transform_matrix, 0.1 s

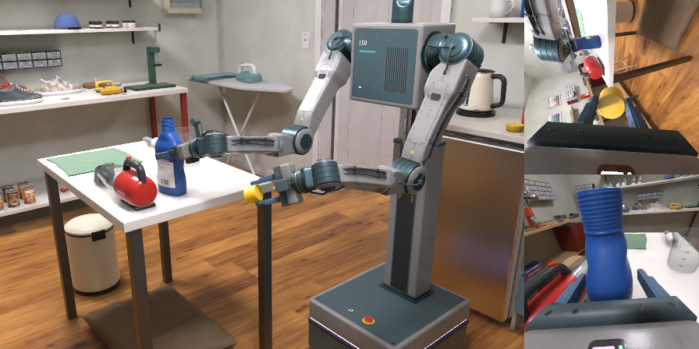R 758 -389 944, 29 -92 -26, -95 -30 0, 93. L 714 38 908, 46 -81 -36, 7 44 -90, 48. Camera 1520 1070 1389, -59 -74 -31, -78 63 -1
right matrix: 0.078 -0.953 0.294 0.758 -0.250 -0.304 -0.919 -0.389 0.965 -0.002 -0.262 0.944; gripper: 0.093
left matrix: -0.886 0.065 0.458 0.714 -0.388 0.435 -0.812 0.038 -0.252 -0.898 -0.361 0.908; gripper: 0.048

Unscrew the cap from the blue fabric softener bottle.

right matrix: 0.078 -0.953 0.293 0.759 -0.251 -0.304 -0.919 -0.390 0.965 -0.002 -0.262 0.944
left matrix: -0.886 0.065 0.458 0.714 -0.388 0.436 -0.812 0.038 -0.253 -0.898 -0.361 0.908; gripper: 0.038
